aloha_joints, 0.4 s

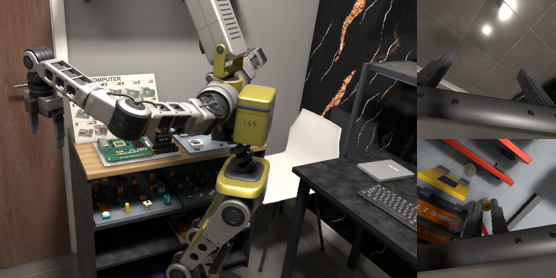R joints 46 101 -81 83 103 -57 -19, 248 -626 48, 0 0 -100, 3 100 0, 15. L joints 122 68 -102 81 -81 109 -98, 432 444 332, 0 0 -100, -92 38 0, 110. Torso joints 407. Base. Camera -227 1270 798, 22 -88 -41, -96 -27 7
[2.125, 1.182, -1.787, 1.422, -1.407, 1.896, -1.717, 1.00, 0.811, 1.757, -1.418, 1.443, 1.806, -1.000, -0.338, 0.14, 0.407, 0.000, 0.000, 0.000]

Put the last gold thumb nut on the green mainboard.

[2.125, 1.183, -1.787, 1.422, -1.407, 1.896, -1.719, 1.00, 0.824, 1.792, -1.378, 1.490, 1.790, -1.049, -0.327, 0.09, 0.407, 0.000, 0.000, 0.000]
